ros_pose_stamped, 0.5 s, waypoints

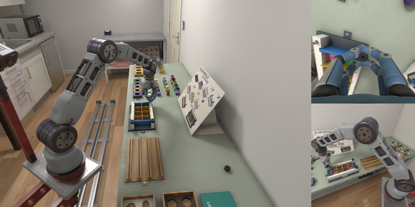R 960 -48 64, 0 1 -100, 81 -58 0, 0, tips 19 -5 146, 18 2 144, -18 4 145, -18 -2 145. Base. Camera -8 -715 708, 73 47 -50, 54 -84 -1
pose: {position: {x: 0.9601, y: -0.0481, z: 0.0639}, orientation: {x: -0.890, y: -0.457, z: -0.001, w: 0.002}}
gripper: {position: 0.0000}
thumb: {thumb_x: 0.0189, thumb_y: -0.0047, thumb_z: 0.1457}
index: {index_x: 0.0184, index_y: 0.0016, index_z: 0.1438}
middle: {middle_x: -0.0184, middle_y: 0.0043, middle_z: 0.1450}
ring: {ring_x: -0.0184, ring_y: -0.0025, ring_z: 0.1446}
base: {forward: 0.0000, left: 0.0000, turn_left: 0.000}

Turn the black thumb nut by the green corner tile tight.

pose: {position: {x: 0.9611, y: -0.0489, z: 0.0647}, orientation: {x: -0.995, y: 0.100, z: -0.002, w: 0.003}}
thumb: {thumb_x: 0.0189, thumb_y: 0.0130, thumb_z: 0.1349}
index: {index_x: 0.0184, index_y: -0.0209, index_z: 0.1296}
middle: {middle_x: -0.0184, middle_y: -0.0208, middle_z: 0.1293}
ring: {ring_x: -0.0184, ring_y: 0.0208, ring_z: 0.1299}
